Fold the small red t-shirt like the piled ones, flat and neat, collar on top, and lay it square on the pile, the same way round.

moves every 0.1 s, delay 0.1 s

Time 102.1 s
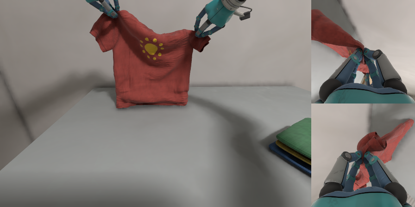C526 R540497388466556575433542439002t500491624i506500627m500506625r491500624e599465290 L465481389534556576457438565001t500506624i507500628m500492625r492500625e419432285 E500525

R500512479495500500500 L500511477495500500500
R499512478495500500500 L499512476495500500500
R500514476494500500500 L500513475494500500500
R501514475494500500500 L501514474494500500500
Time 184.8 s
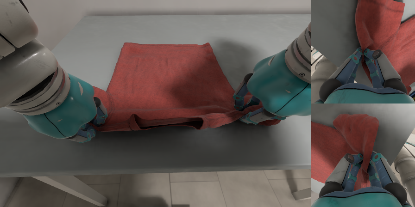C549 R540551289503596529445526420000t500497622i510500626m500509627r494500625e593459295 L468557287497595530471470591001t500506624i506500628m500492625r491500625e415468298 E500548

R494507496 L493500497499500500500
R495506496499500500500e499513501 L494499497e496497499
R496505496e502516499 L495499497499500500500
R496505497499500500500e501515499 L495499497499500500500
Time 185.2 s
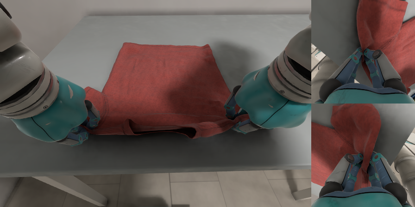C549 R537555288503596528446525420000t500497622i510500626m500509627r494500625e591464296 L465557286497596529471471591001t500506624i506500628m500492625r491500625e412468298 E500548

R496504498 L495500497
R496502498 L495499497499500500500
hold
hold
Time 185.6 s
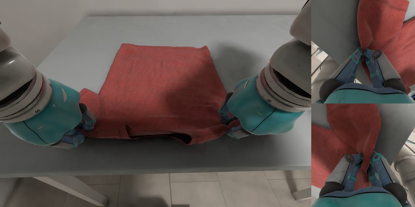C549 R536558287503596527445524420000t500497622i510500626m500509627r494500625e591469296 L463558285497596528471472592001t500506624i506500628m500492625r491500625e411467297 E500548

hold
R500499499
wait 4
R501499499499500500500t500523482i461500464m500459462r536500466 Lt500473479i456500462m500536467r537500466
Rt500506493i479500482m500478482r517500484 Lt500490490i475500481m500519484r520500483
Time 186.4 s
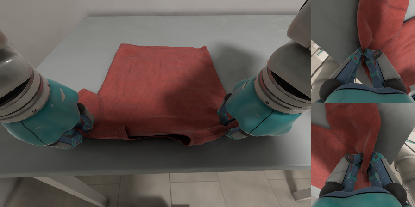C549 R535558287503596527445524420000t500497622i510500626m500509627r494500625e590469296 L463558285497596528471472592001t500506624i506500628m500492625r491500625e410467297 E500548

Rt500486501i504500495m500504494r492500497 Lt500510498i501500493m500494496r495500496
Rt500479501i514500497m500514496r483500499 Lt500516500i518500496m500485499r486500499
Rt500477503i515500499m500516497r481500500 Lt500518500i520500495m500483500r484500499
Lt500513500i519500497r486500500
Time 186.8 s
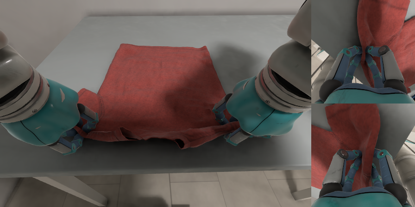C549 R536558287503596526445524420019t500483622i516500622m500515622r484500622e591469296 L463558285497596528471473592020t500518623i513500623m500484622r484500623e410467297 E500548

Rt500496501i505500501m500506501r494500501 Lt500504500i508500500m500495500r494500500
Rt500501501r499500501 Li501500502r499500501
R500498499499501501500t500497500i504500500m500504500r496500500 L500498499499499499500t500503501i503500502m500496501r496500501
R500496497497502502500m500504500 L500496497496497497500
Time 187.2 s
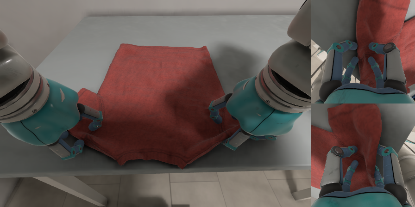C549 R536558287503597526445523420036t500475624i525500623m500525623r475500623e591469296 L463558285497596528471473592036t500525623i525500623m500475623r475500623e410467297 E500548

R500494494495502503500r497500500 L499494495494495496500t500503500
R500492492494502504500t500499500 L499492493493494496500m500498500
R501490491494502504500 L499490492493494496500
R501488491494503504500 L499489493493495496500
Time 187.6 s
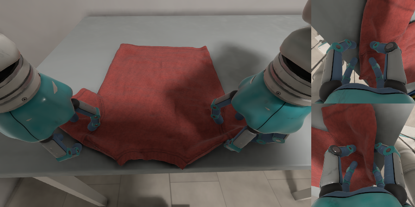C549 R536556284499598518442515420044t500471623i528500623m500528623r472500623e594468295 L463556283501598519463483591044t500528623i528500623m500471623r471500623e406466296 E500548

R502487491494503503500 L498488494494495497500
R503485492495502502500e509488496 L497486495495494498500e490488497
R505483493495502502500e509484496 L495484496495494498500e489485495
R506481493495502502500 L493483496495494498500e486484493
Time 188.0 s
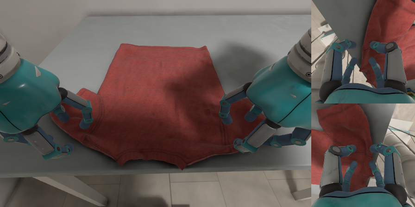C549 R537550280496599511439506421044t500471623i528500623m500528623r471500623e599464293 L462550280504599510455492589044t500528623i528500623m500471623r471500623e401462294 E500548

R507479494495502502500 L492482496495494498500
R509479496495503501500 L492481498495494498500
R510480498496503501500 L491482499496494498500
R510481500498502500500 L489483501497494500500
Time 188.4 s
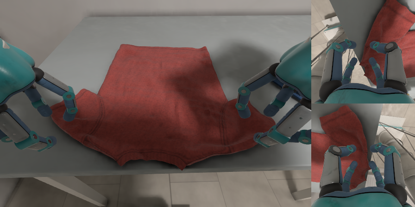C549 R540543279494600504436499423044t500471623i528500623m500528623r471500623e605456290 L459544279506600504448500585044t500529623i528500623m500471623r471500623e394455291 E500548

R511482503499502499500 L487483503498494501500
R512482505499503499500 L485482505499495501500
R514482507 L483482507500495501500
R515482509499502499500 L481483509500495501500
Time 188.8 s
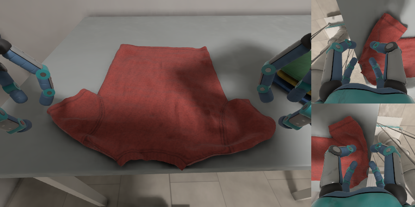C549 R545535280494600502433498426044t500471623i528500623m500528623r471500623e611450285 L452536281506600502440502580044t500529623i528500623m500471623r471500623e387449285 E500548

R516483512499503499500 L479483512499494501500
R517483514499503499500 L477483514499494501500e482485478
R519483516499502499500e514487482 L476483516499495501500
R520483518499502499500e513489483 L475483517499495501500
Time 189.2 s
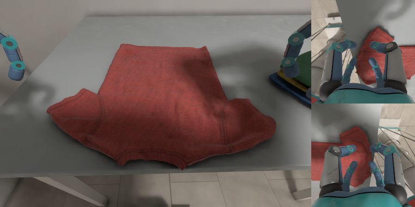C549 R553527285496600500431497428044t500471623i528500623m500528623r471500623e618444278 L443529286505600501433503574044t500529623i528500623m500471623r471500623e378442276 E500548

R516487514e510492487 L480487513500496501500
R508494506500501500500 L490493506500498501500
L498498501
R500499500
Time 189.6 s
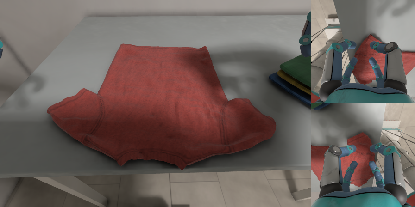C549 R558524290496600500429497429044t500471623i528500623m500528623r471500623e623440272 L436525291504600500430503571044t500529623i528500623m500471623r471500623e373439269 E500548

hold
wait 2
L500499500
hold
hold
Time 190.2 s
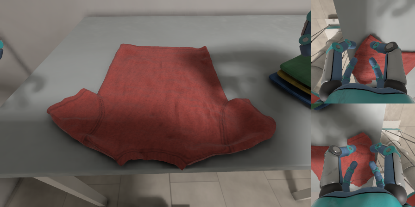C549 R558524290496600500429497429044t500471623i528500623m500528623r471500623e623440272 L436525291503600500430502571044t500529623i528500623m500471623r471500623e373440270 E500548

hold
B504500500
B515500500
B525500500
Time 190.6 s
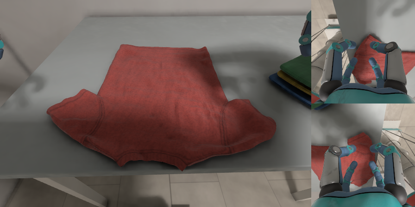C548 R558524290496600500429497429044t500471623i528500623m500528623r471500623e623440272 L436525291503600500430502571044t500529623i528500623m500471623r471500623e373440270 E500548

B525500500
B516500500
B506500505
B501500517
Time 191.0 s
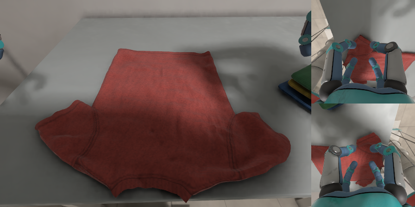C549 R558524290496600499429497429044t500471623i528500623m500528623r471500623e623440271 L436525291503600500430503571044t500529623i528500623m500471623r471500623e373439269 E500548

B500500534
R499500502 L500500502500499500500 B500501550
L499500501 B500501563
B500503568
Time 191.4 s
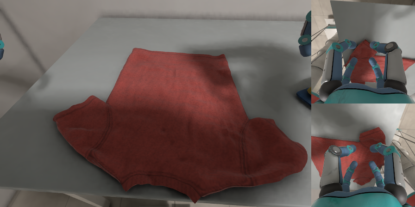C549 R558524290496600500429497429044t500471623i528500623m500528623r471500623e623440272 L436525291503600500429502571044t500529623i528500623m500471623r471500623e373440270 E500548

B500506568
R499499501 L500499500 B500508568
B500510565
B500512555
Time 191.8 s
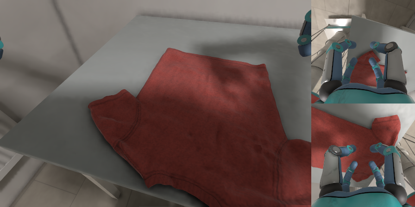C549 R558524291496600500429497429044t500471623i528500623m500528623r471500623e624441269 L436525291503600500429502571044t500529623i528500623m500471623r471500623e374440273 E500548

B500514543
R501499499 B501516529
B502517516
R501499499 L501499500
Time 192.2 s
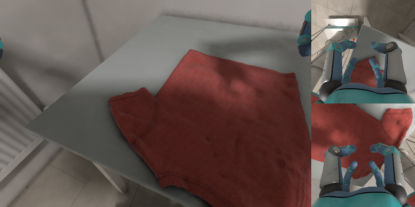C549 R558524290496600500429497429044t500471623i528500623m500528623r471500623e622440272 L436525291503600500429502571044t500529623i528500623m500471623r471500623e373440270 E500548

hold
L500498499
hold
hold
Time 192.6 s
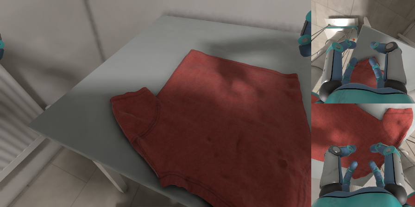C549 R558524290496600500429497429044t500471623i528500623m500528623r471500623e623440272 L436525291503600500429502571044t500529623i528500623m500471623r471500623e373440270 E500548

L500499499
hold
hold
hold
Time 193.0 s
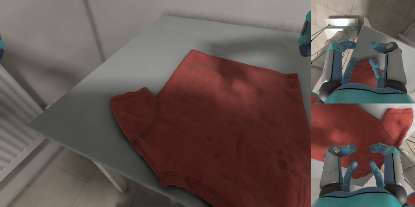C549 R558524290496600500429497429044t500471623i528500623m500528623r471500623e623440272 L436525291503600500429502571044t500529623i528500623m500471623r471500623e373440270 E500548

R496502509500495500500t500503500i497500500m500497500r503500500 L505502502500508500500t500497500i496500500m500504500r504500500 B500500500
R491506518501491500500t500504499i495500499m500495499r505500499 L510505504500516500500t500496499i494500498m500506498r506500498
R489507520501489499500t500513495i482500493m500482493r518500493 L513506504501519500500t500487495i481500492m500519492r519500492
R490507521501490499500t500502499i498500499m500498499r503500499 L514506506501519500500t500497499i496500499m500504499r504500499
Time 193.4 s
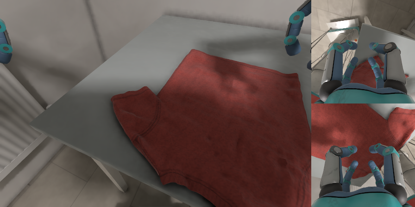C548 R555526296496600500436498424037t500475622i525500622m500525622r475500623e620442275 L439527292503600500441502580036t500525623i524500622m500476622r476500622e375441273 E500548

R491507522501490499500t500509497i487500495m500487495r513500495 L513507507500519500500t500491497i487500495m500513495r513500495
R490507521501489500500t500496503i506500504m500506504r494500504 L513506505500519500500t500505503i507500504m500493504r493500504
R490506520501489500500t500502500i496500499m500496499r504500499 L513506504501519500500t500504502
R490506521501489500500t500495502i508500503m500508503r492500503 L513506505501519500500e515503513
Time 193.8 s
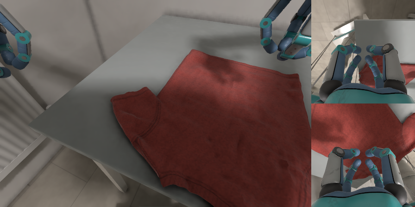C549 R551529305498600500449499414024t500480622i518500621m500518621r482500621e614445281 L445530295503600499466502594024t500520622i517500621m500482621r483500621e380443278 E500548

R490507521501489499500i506500502 L512506505501519500500t500502501
R489507521501489499500 L512506504501519500500i502500500
R489506520501489499500m500503501r497500501e482506512 L511506504500519500500
R489506521501489500500t500499501e482505511 L512506504500519501500i501500500
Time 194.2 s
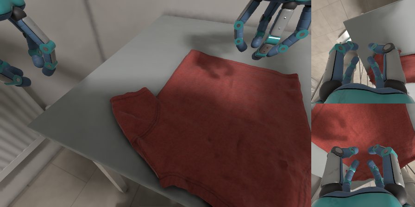C549 R547533314499600501464500407033t500477623i523500623m500523622r477500623e608449287 L450534297503600499494501600034t500524623i523500623m500477623r477500623e386445284 E500548

R488506522501489500500e484508510 L512506505501518501500
R489507521501489500500e483509510 L512507505501518500500
R489506521502489499500e484510509 L512506504500519500500
R489506521502490499500e485511508 L512506504500519500500
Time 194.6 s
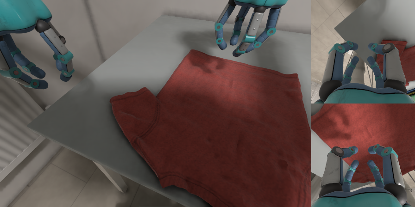C549 R542536324499600501480501402034t500476623i524500623m500524623r476500623e600452291 L455537300502600499522501598034t500524623i524500623m500477623r477500623e392447288 E500548

R490507521501490499500e483511508 L512506505501519500500
R490507521501489500500 L513506505501519500500
R489506521501489500500 L512506505500519500500
R489506521501489499500 L512506505500518500500
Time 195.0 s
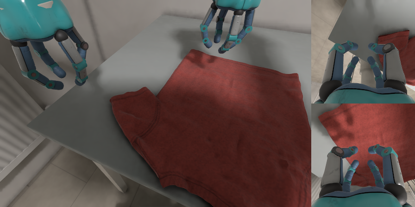C549 R537539334499600503496502400034t500476623i524500623m500524623r476500623e593456295 L461540302501600499549500587034t500524623i524500623m500477623r477500623e398450291 E500548

R490506520501489499500 L512506505501518500500
R490506520501489500500 L512506505501519500500
R489506521502489500500 L513506505501519500500
R489506521502489499500 L513506504500519500500
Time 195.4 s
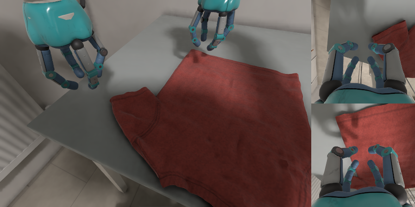C549 R533543343500600503512503401034t500476623i524500623m500524623r476500623e585462298 L466543305501600499571500570034t500524623i524500623m500477623r477500623e403453294 E500548

R489506521501490499500 L512506504500519500500
R489506521501490499500 L512506505501519500500
R489506521501489499500 L512506505501519500500e516505505
R490505520501489500500 L512506504501517500500
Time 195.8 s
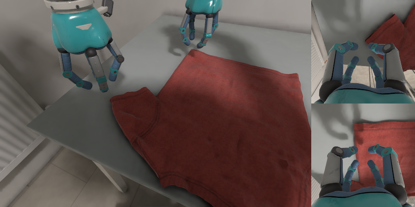C549 R528546352501600504527504404034t500476623i524500623m500524623r476500623e574468299 L472547307500600500588500547034t500524623i524500623m500477623r477500623e409457297 E500548

R494502512501493500500 L507503502501511500500
L502501500500504500500
hold
hold
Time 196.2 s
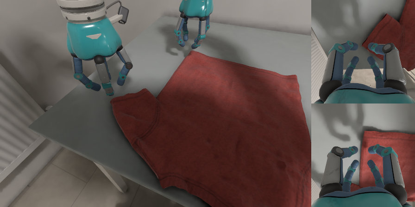C549 R526549357500600505535504407034t500476623i524500623m500524623r476500623e566473299 L474549308500600500594500534034t500524623i524500623m500477623r477500623e413459298 E500548

hold
hold
R500498500
hold
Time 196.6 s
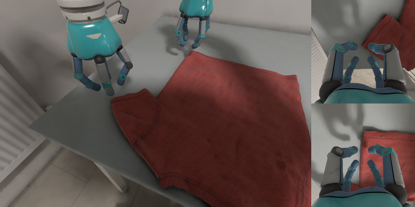C549 R526549357500600505535505407034t500476623i524500623m500524623r476500623e566473299 L474549308500600500594500535034t500524623i524500623m500477623r477500623e413459298 E500548

hold
hold
R500507499 L501508496
R501516498 L502516493
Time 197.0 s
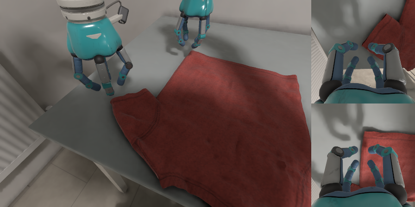C549 R526549357500600505535505407034t500476623i524500623m500524623r476500623e566473299 L474549308500600500594500535034t500524623i524500623m500477623r477500623e413459298 E500548

R501519498501500500500 L502518493
R501516500 L501515495
R501513499 L500513496
R500510499 L499511498
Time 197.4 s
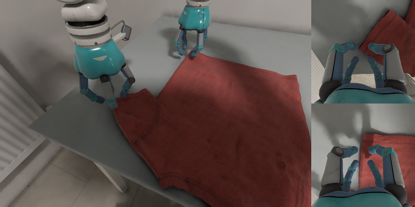C549 R527558357500600506535505407034t500476623i524500623m500524623r476500623e565478298 L475557306500600500594500535034t500524623i524500623m500477623r477500623e414464298 E500548

R500508499 L500509499
R500507499 L500508499
R500505499 L500506499
R500503499 L500504499
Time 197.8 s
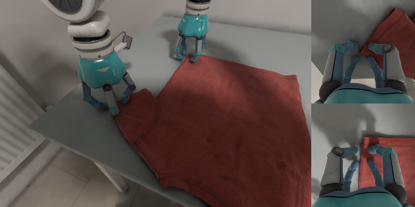C549 R527562357500600506535505407034t500476623i524500623m500524623r476500623e563481297 L475562306500600500594500535034t500524623i524500623m500477623r477500623e415467298 E500548

R500501500
hold
Lr498500501
R500500499m500501501
hold
Rt500505500i496500500m500498501r504500500 Lt500497500i496500500m500504500r502500501
Rt500506500i495500500m500497501 L500501498t500496500i495500500m500505500r503500501
